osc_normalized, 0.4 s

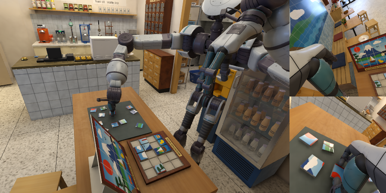R 624 -377 13, -1 -1 -100, -49 -87 1, 23, tips 24 27 133, 25 86 135, 9 54 93. L 648 304 505, 0 0 -100, -100 0 0, 119, tips 22 14 152, 30 -130 154, 6 -130 154. Base. Camera 1091 474 666, -60 -65 -47, -75 66 5

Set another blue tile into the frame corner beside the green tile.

[0.001, 0.001, 0.024, 0.000, 0.000, 0.000, 0.88, 0.006, 0.065, -0.014, 0.011, -0.055, -0.020, 0.000, -0.003, -0.035, 0.000, 0.000, 0.000, 0.000, 0.000, 0.000, -1.00, 0.000, 0.000, 0.000, 0.000, 0.000, 0.000, 0.000, 0.000, 0.000, 0.000, 0.000, 0.000]
